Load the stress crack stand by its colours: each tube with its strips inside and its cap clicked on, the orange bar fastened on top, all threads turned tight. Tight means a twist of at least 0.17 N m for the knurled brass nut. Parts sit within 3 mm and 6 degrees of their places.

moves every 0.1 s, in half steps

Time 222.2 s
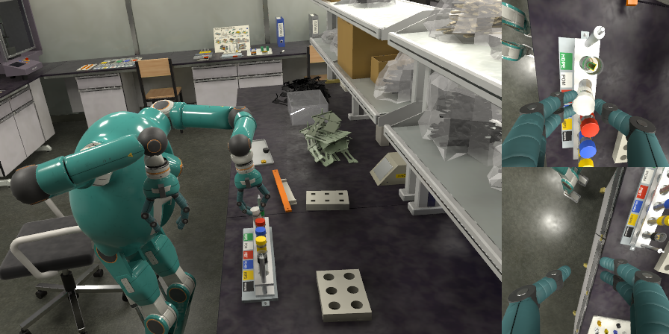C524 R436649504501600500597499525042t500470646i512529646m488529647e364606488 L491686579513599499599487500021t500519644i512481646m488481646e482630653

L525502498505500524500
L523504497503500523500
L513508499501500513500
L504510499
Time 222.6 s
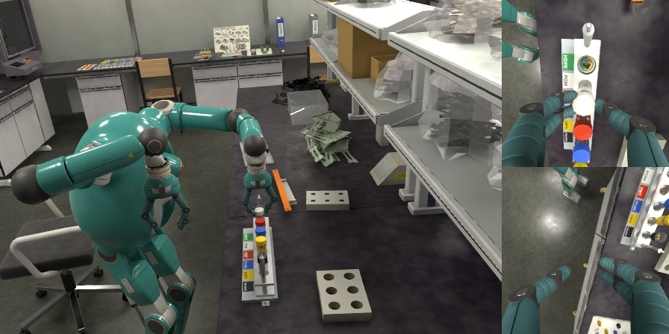C524 R436649504501600500597499525042t500470646i512529646m488529647e364606488 L495688578499600501600501500021t500519644i512481646m488481646e481631650

L502512500
L500510500
L500506500
hold
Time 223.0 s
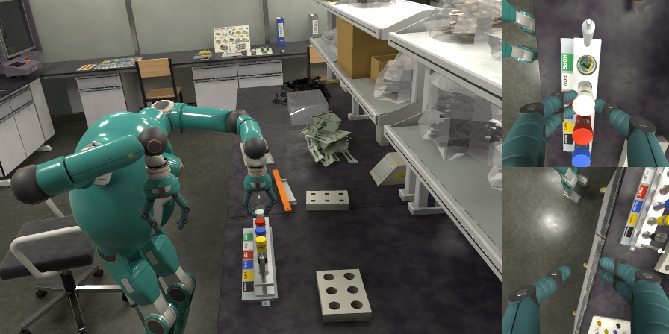C524 R436649504501600500597499525042t500470646i512529646m488529647e364606488 L495689578499600501600501500021t500519644i512481646m488481646e481632650

Lt500469484m500527488
hold
hold
E502500
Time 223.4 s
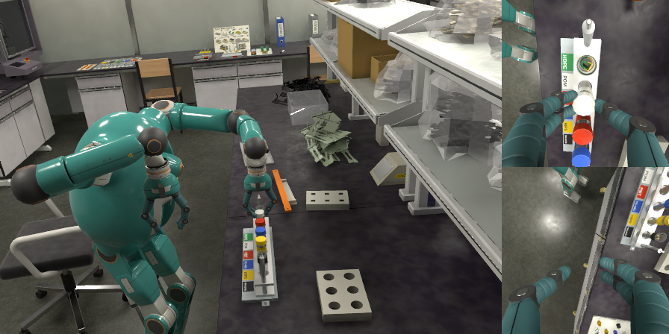C524 R436649504501600500597499525042t500470646i512529646m488529647e364606488 L495689578499600501600501500021t500519644i512481646m488481646e481632650

E512500
E523500
E526500
hold
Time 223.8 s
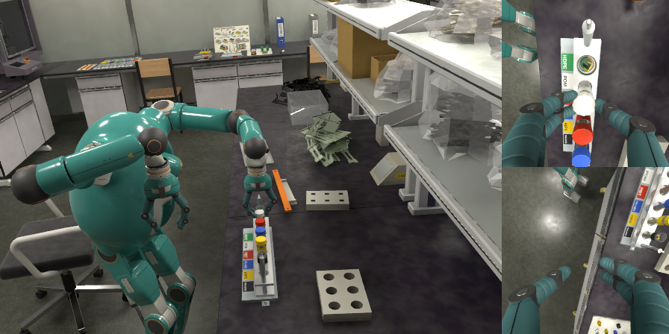C524 R436649504501600500597499525042t500470646i512529646m488529647e364606488 L495689578499600501600501500021t500519644i512481646m488481646e481632650

hold
hold
hold
hold
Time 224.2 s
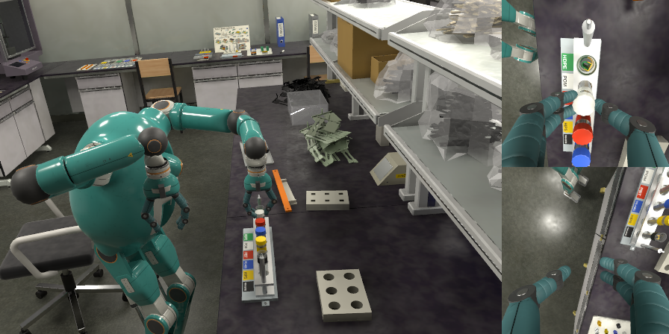C524 R436649504501600500597499525042t500470646i512529646m488529647e364606488 L495689578499600501600501500021t500519644i512481646m488481646e481632650

hold
hold
L502500501499500502500t500482493i500515495m500516495
L502500501497500501500t500498500i500502500m500502500
Lt500501500i500499500m500499500
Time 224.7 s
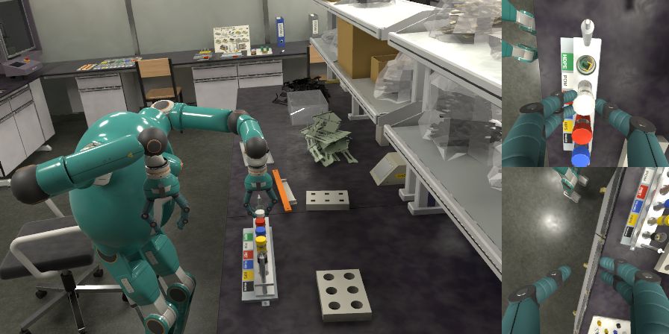C524 R436649504501600500597499525042t500470646i512529646m488529647e364606488 L495689578498600501600502500023t500520644i512480647m488480646e481633651

L500498500t500502500i500498500m500498500
L499480502t500503499i500497499m500497499
L498458512500498500500t500507500i500492500m500492500
L496460547500492500500t500509500i500491500m500491500
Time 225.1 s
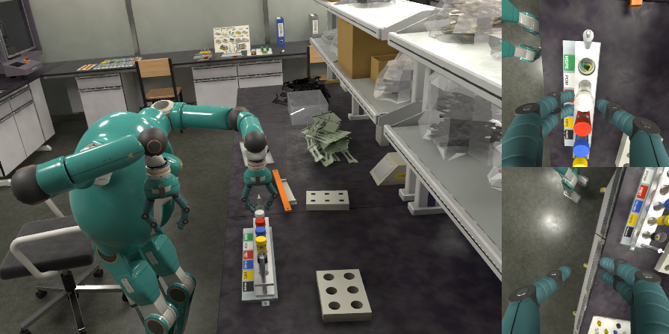C524 R436649504501600500597499525042t500470646i512529646m488529647e364606488 L495683580499600500600501501035t500526644i512475646m488475646e482630652

L496476585500486500500t500506501
L495490604500482500500t500503501m500497500
L493500610502480501500t500501501i500499500
L492506609502480501500
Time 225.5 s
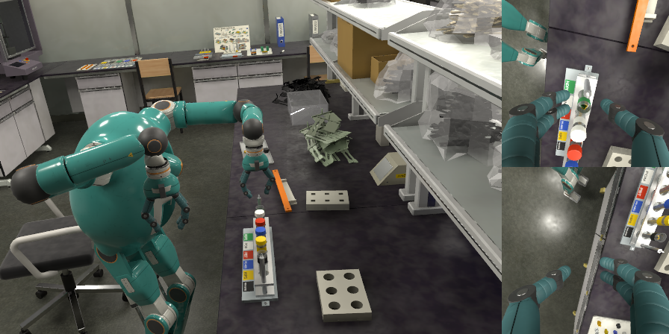C524 R436649504501600500597499525042t500470646i512529646m488529647e364606488 L493682603499600500599501515044t500531645i512470646m488470646e486630674

L493508606501480503500
L495510606501480503500
L493512606502480501500
L492514607500478500500
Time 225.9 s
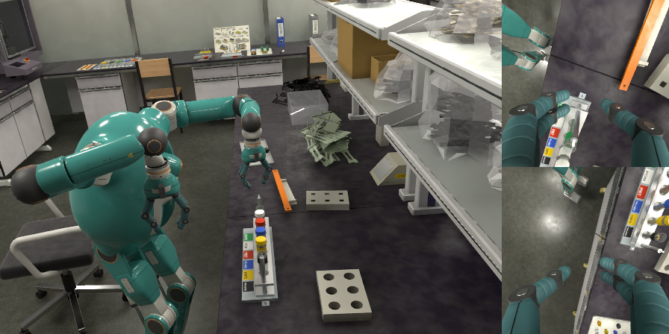C524 R436649504501600501597499525042t500470646i512529646m488529647e364606488 L491684627499600500595501531044t500531646i512470646m488470646e484630697

L494514608500478500500
L495514606502480501500
L493514606502480501500
L493516606502480501500
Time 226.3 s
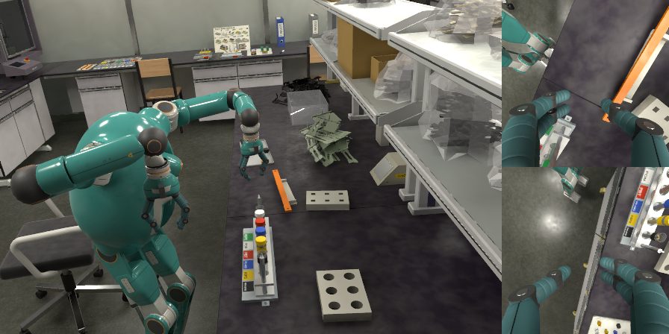C524 R436649504501600501597499525042t500470646i512529646m488529647e364606488 L490687651499600500589501546044t500531646i512470646m488470646e475629720

L495518606500478500500
L493516606500478500500
L492516607501480503500
L493518606502480501500
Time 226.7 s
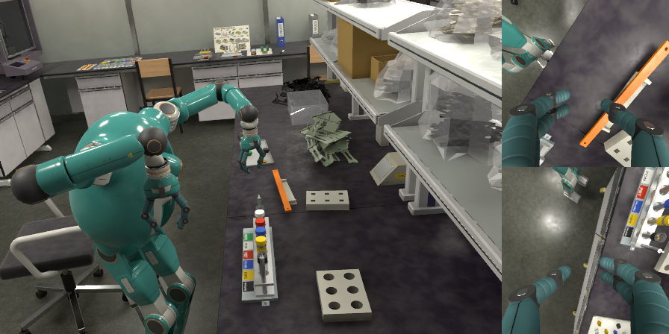C524 R436649504501600501597499525042t500470646i512529646m488529647e364606488 L488691674498600500580501560044t500531646i512470646m488470646e459624739

L495518606500478500500
L495518606500478500500
L493518606500478500500
L493518606500480500500
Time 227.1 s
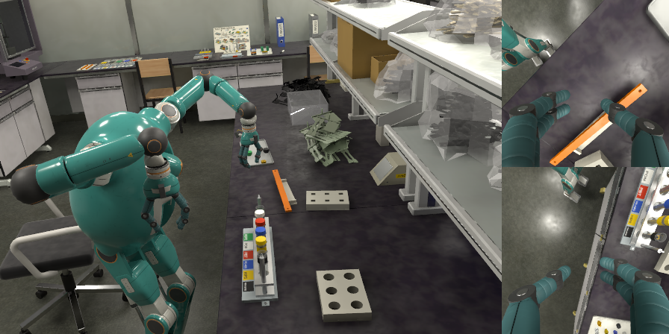C524 R436649504501600500597499525042t500470646i512529646m488529647e364606488 L486695698498600500569501572044t500531646i512470646m488470646e442613749

L494516604500480500500
L495518606502478501500
L495518606502478501500
L493518606500480500500
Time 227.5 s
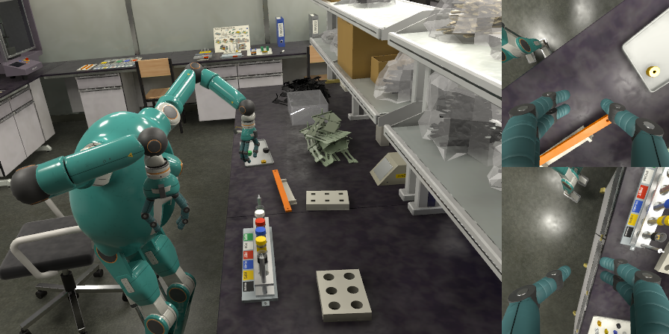C524 R436649504501600500597499525042t500470646i512529646m488529647e364606488 L485699721498600500556501583044t500531646i512470646m488470646e430604751

L493520606501480498500
L493520606503478499500
L493520606502478501500
L495520606500480500500e490504505
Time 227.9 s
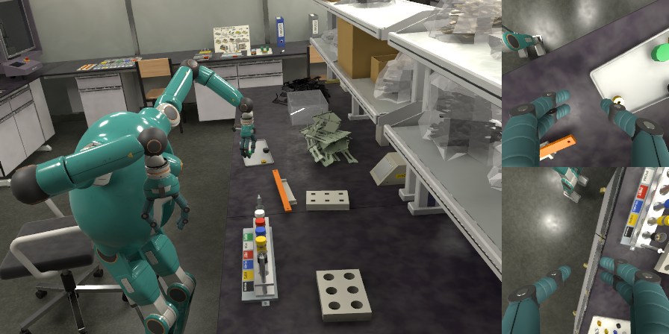C524 R436649504501600500597499525042t500470646i512529646m488529647e364606488 L483703745499600500542501591044t500531646i512470646m488470646e425600751

L495520606500480500500
L494520604500480500500
L491522605502480501500
L494522604503480499500
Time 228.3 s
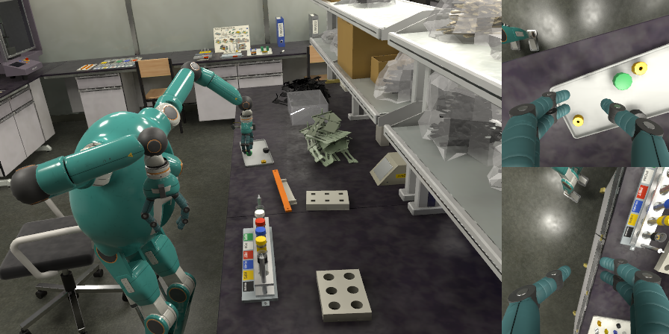C524 R436649504501600500597499525042t500470646i512529646m488529647e364606488 L482708768499600500528501596044t500531646i512470646m488470646e426603752

L496524598501482498500
L496524577500486500500
L495522556502488501500
L498514529
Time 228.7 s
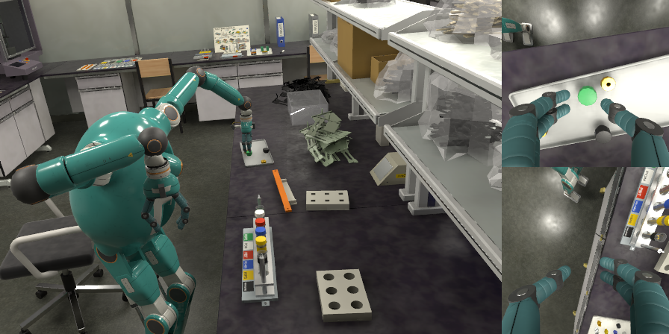C524 R436649504501600500597499525042t500470646i512529646m488529647e364606488 L481713784499600500517500598044t500531646i512470646m488470646e430609753

hold
hold
hold
L501516498
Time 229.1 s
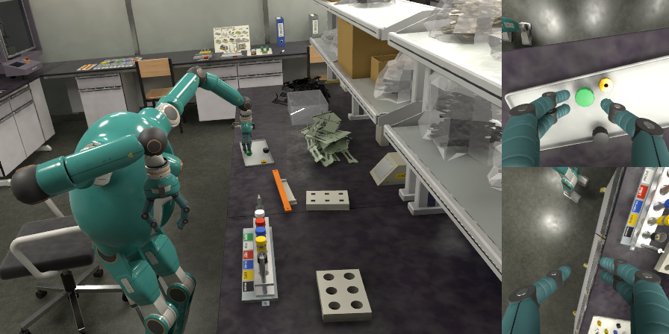C524 R436649504501600500597499525042t500470646i512529646m488529647e364606488 L481713784499600500517500598044t500531646i512470646m488470646e431610753

L501532498
L500530500
L500516500
hold
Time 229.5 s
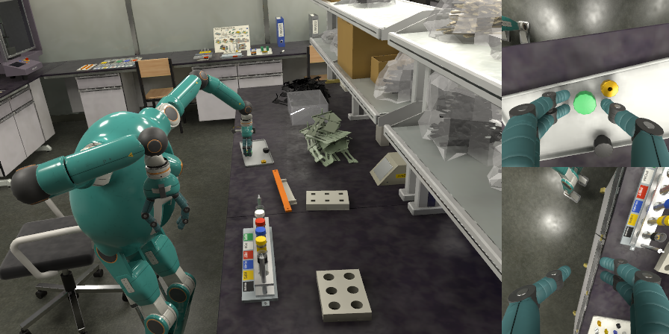C524 R436649504501600500597499525042t500470646i512529646m488529647e364606488 L481718784499600500518500598044t500531646i512470646m488470646e433613753

hold
hold
Lt500496500i500504500m500504500
Lt500488500i500512500m500512500
Lt500488500
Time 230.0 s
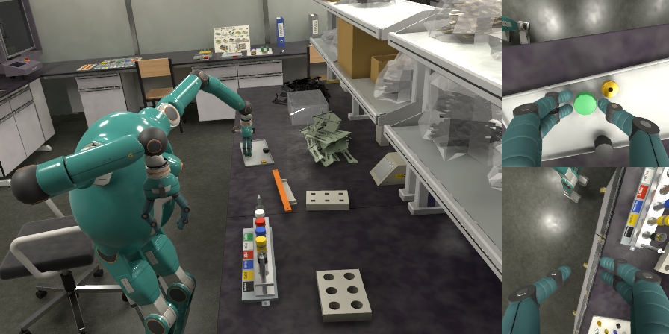C524 R436649504501600500597499525042t500470646i512529646m488529647e364606488 L481718784499600500518500598031t500524646i512476647m488476647e433613753

Lt500498500i500501500m500501500
Lt500495498i500503499m500503499
Lt500490497i500507498m500507498
L501498498t500486495i500511497m500511497
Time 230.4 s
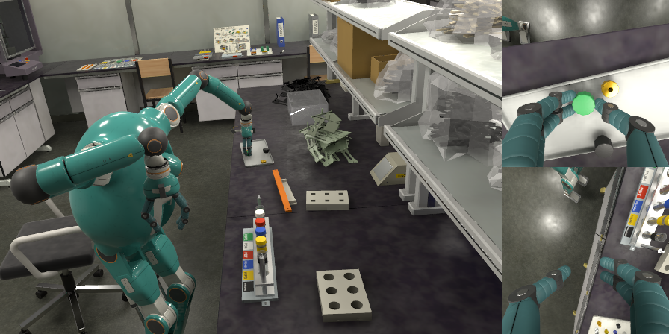C524 R436649504501600500597499525042t500470646i512529646m488529647e364606488 L481718784499600500518500598024t500520645i512479646m488479646e433613753

L501484485500502500500t500488496
L502468469500506500500i500511497
L505462438500510500500
L506464411500514500500i500510497
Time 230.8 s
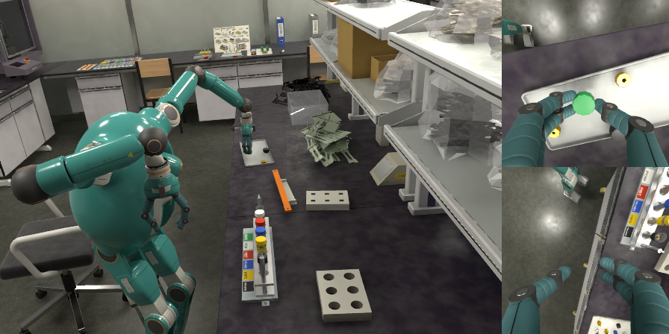C524 R436649504501600500597499525042t500470646i512529646m488529647e364606488 L482712773499600501523500597023t500520645i512479646m488480646e429607753

L508466399500516500500
L507466394498518499500
L507468394497518501500
L507468394499518502500
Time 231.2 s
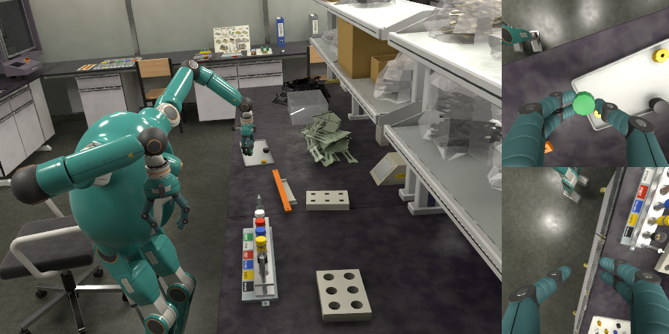C524 R436649504501600500597499525042t500470646i512529646m488529647e364606488 L483705750499600500536500593023t500520645i512479646m488480646e425601752

L507470394500518500500
L506470396500518500500
L506470396499518502500
L507472394497518501500
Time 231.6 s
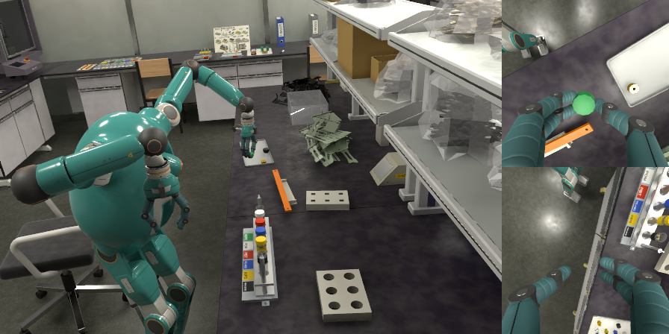C524 R436649504501600500597499525042t500470646i512529646m488529647e364606488 L485698727499600501549500587023t500520645i512479646m488480646e426600751

L507472394497518501500
L507472394499518502500
L505472394500518500500
L507472394500518500500
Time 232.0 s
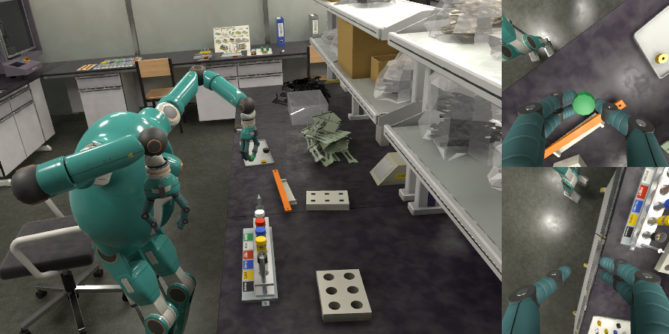C524 R436649504501600500597499525042t500470646i512529646m488529647e364606488 L486692703499600501561500580023t500520645i512479646m488480646e434607751

L507472394499518502500e565546484
L507474394497518501500e573542472
L508472393498520499500e576542463
L508474393500520500500e583542450
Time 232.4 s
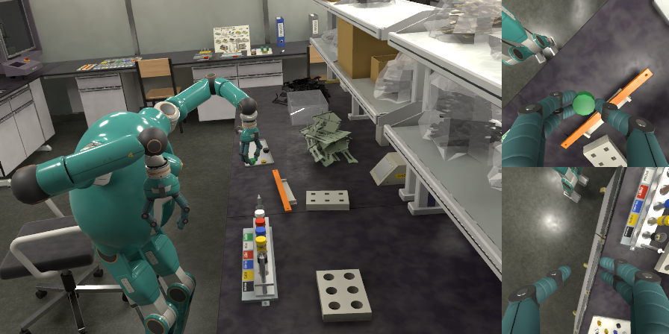C524 R436649504501600500597499525042t500470646i512529646m488529647e364606488 L488685680499600501572501570023t500520645i512479646m488480646e450617745

L507474394500518500500
L507476394499518502500
L508476393499520502500
L506476392500520500500
